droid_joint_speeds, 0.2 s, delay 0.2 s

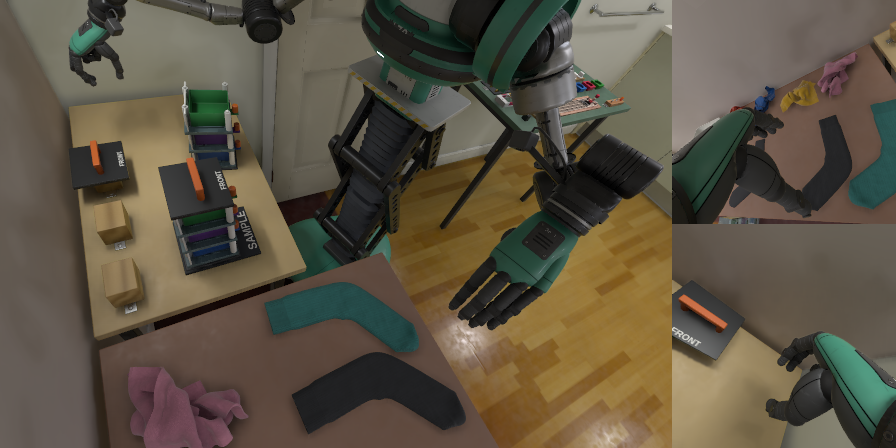R joints 29 32 11 71 17 -77 1, 526 -529 1009, -15 -3 -99, 92 -37 -13, 47, tips 15 16 125, 23 78 125, 6 78 125, -10 40 66, -22 39 60. L joints -3 45 35 124 54 -97 3, 380 430 1175, 0 0 -100, -100 0 0, 96, tips 15 12 123, 21 -106 124, 4 -106 126, -13 -107 122, -28 -104 102. Torso joints 425. Base. Camera 751 388 1599, -51 -31 -80, -70 69 18

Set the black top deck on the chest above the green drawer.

[0.29, -0.31, -0.33, -0.36, -0.38, 0.33, 0.27, 0.51, 0.000, 0.000, 0.000, 0.000, 0.000, 0.000, 0.000, 0.000, 0.000, 0.000, 0.000, 0.000, 0.000, 0.000, 0.000, 0.00, 0.00, 0.00, 0.00, 0.00, 0.00, 0.00, 0.00, 0.000, 0.000, 0.000, 0.000, 0.000, 0.000, 0.000, 0.000, 0.000, 0.000, 0.000, 0.000, 0.000, 0.000, 0.000, 0.000, 0.000, 0.000, 0.00]
